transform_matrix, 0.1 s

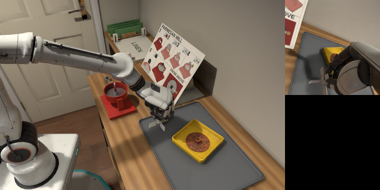R 558 186 115, 0 0 -100, 100 -4 0, 3, tips 20 53 176, 35 82 179, 9 74 176, -14 58 86, -30 57 78. Camera 528 -448 786, -4 75 -66, 100 2 -4
matrix: 0.044 0.999 0.001 0.558 0.999 -0.044 -0.004 0.186 -0.004 0.001 -1.000 0.115; gripper: 0.003; thumb: 0.020 0.053 0.176; index: 0.035 0.082 0.179; middle: 0.009 0.074 0.176; ring: -0.014 0.058 0.086; little: -0.030 0.057 0.078

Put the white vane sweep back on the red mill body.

matrix: 0.022 1.000 -0.008 0.556 1.000 -0.022 -0.006 0.188 -0.006 -0.008 -1.000 0.170; gripper: 0.000; thumb: 0.022 0.064 0.173; index: 0.033 0.073 0.176; middle: 0.009 0.073 0.175; ring: -0.014 0.058 0.083; little: -0.030 0.058 0.075
